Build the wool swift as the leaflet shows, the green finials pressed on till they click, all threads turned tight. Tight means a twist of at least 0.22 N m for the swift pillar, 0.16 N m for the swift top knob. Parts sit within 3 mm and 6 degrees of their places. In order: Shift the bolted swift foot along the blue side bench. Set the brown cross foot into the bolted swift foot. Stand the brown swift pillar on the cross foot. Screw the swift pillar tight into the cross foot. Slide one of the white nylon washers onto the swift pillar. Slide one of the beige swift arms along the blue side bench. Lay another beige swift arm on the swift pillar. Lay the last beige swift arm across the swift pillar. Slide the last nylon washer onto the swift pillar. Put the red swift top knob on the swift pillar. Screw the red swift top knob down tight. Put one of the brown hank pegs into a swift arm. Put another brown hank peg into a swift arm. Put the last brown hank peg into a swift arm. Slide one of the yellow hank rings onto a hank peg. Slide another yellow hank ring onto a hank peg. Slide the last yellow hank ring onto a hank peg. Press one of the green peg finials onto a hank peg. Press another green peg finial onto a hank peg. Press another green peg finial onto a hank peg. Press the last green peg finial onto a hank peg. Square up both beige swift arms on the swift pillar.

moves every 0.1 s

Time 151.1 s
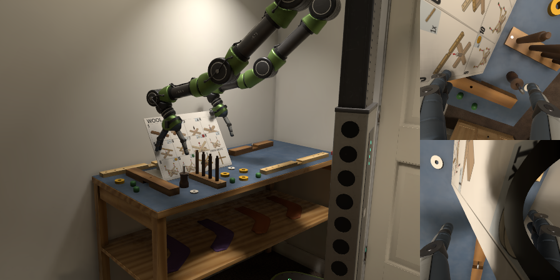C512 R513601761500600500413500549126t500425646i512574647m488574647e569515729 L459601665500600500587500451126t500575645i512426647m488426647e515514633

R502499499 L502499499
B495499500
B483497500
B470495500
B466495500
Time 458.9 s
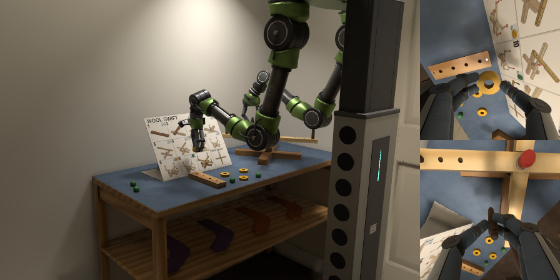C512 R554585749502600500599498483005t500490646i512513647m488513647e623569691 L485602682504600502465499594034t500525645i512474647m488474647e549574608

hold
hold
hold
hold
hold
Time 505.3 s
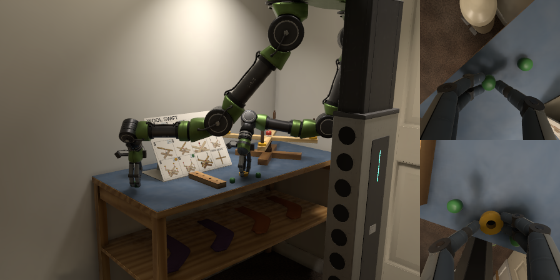C512 R538626672500600500537500593035t500475645i512526646m488526646e629574669 L426625632500600500509500600016t500516645i512483647m488484646e510559601

R501450547500519498500 L542456535499507500500i500509497
R502454557500521497500 L551463542499508500500
R503460564500521497500 L556471546498508500500
R504464567500521497500 L558477548499508500500
R506468569501520498500 L559481549499507500500
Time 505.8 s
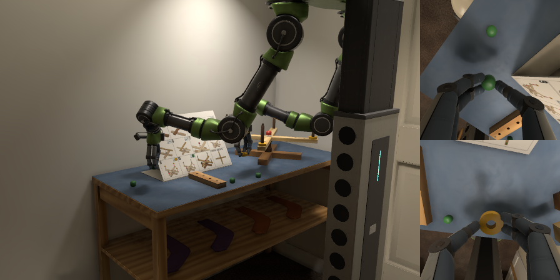C512 R539610690503600499558499582035t500475645i512526646m488526646e625573675 L442612645499600498518502598015t500516645i512483647m488484646e524566605

R508470570501520498500 L560483549499507500500
R512472570501520498500 L560484549499507500500
R516472570501520499500 L561485549499507500500
R520473569501520499500 L561485550499507500500
R523473568502521500500 L561486550499506499500
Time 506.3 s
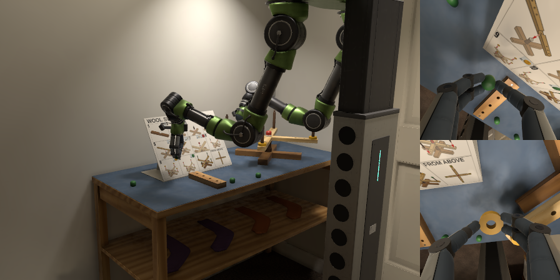C512 R543598720505600498579497561035t500475645i512526646m488526646e621570684 L468605666498600497528504596015t500516645i512483647m488484646e536570609

R526473567502521500500 L561486549499506499500
R528474566502521500500 L560486549500506500500
R529474566501521500500 L561487548500507500500
R530474566501521500500 L561487548500507500500
R531474565501521501500 L561487548500507500500
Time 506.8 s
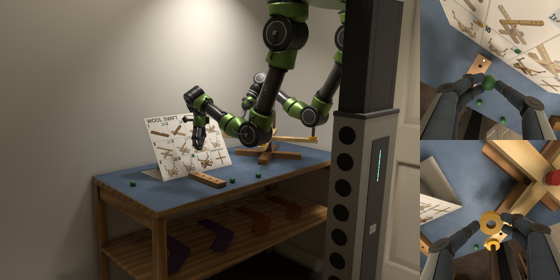C512 R554588746505600498593497536035t500475645i512526646m488526646e621567695 L491600685498600495537505593015t500516645i512483647m488484646e544572613

R532474565502521501500 L561486549500507500500
R532475565502521501500 L561486548500507500500
R533475565502521500500 L561486548500507500500
R533475564502521500500 L561487547500506500500
R533474564502521500500 L561486548500506500500
